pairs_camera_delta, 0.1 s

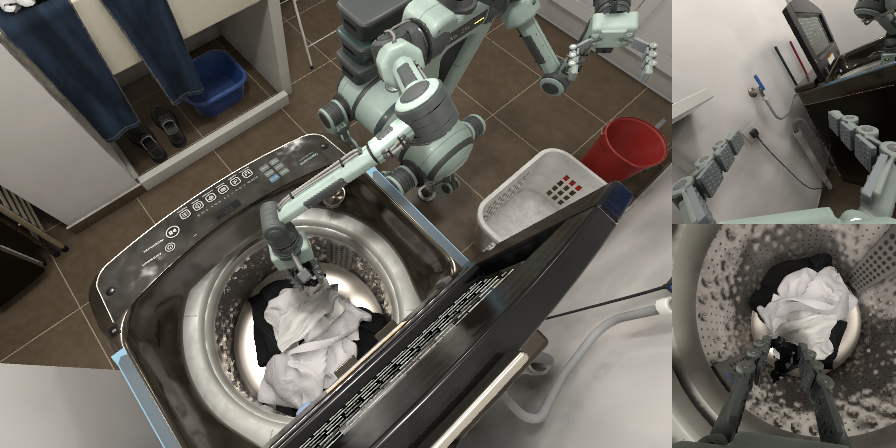R -66 137 892, 23 58 78, -94 34 2, 38. L 570 -307 760, -28 90 -32, -92 -16 36, 116. Camera 1632, 1 -40 -92

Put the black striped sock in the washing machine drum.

R: position x=-1 y=+15 z=+32 rotation rx=+0.4 ry=-1.1 rz=+1.8 grip=-10 | L: position x=-1 y=+2 z=-1 rotation rx=+0.1 ry=+0.1 rz=+0.0
